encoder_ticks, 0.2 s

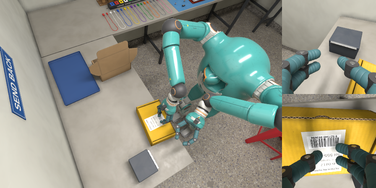R joints 135 35 -108 92 103 -57 -8, 525 41 106, 28 9 -96, 0 100 9, 20, tips 0 -19 146, 12 18 147, -12 18 147. L joints 147 54 -128 134 -130 83 45, 526 198 181, 81 33 -48, 35 -93 -5, 26, tips 0 22 146, 12 -21 146, -12 -21 147. Torso joints 435. Base. Camera 817 239 956, -27 -40 -88, -87 49 5
3579,2441,824,3099,3220,1405,1961,20,0,-19,146,12,18,147,-12,18,147,3717,2664,590,3574,565,2991,2561,26,0,22,146,12,-21,146,-12,-21,147,435,0,0,2048

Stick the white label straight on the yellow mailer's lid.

3569,2435,818,3110,3201,1418,1983,20,0,-20,146,12,19,147,-12,18,147,3716,2663,590,3573,565,2991,2561,26,0,22,146,12,-21,147,-12,-22,147,435,0,0,2048
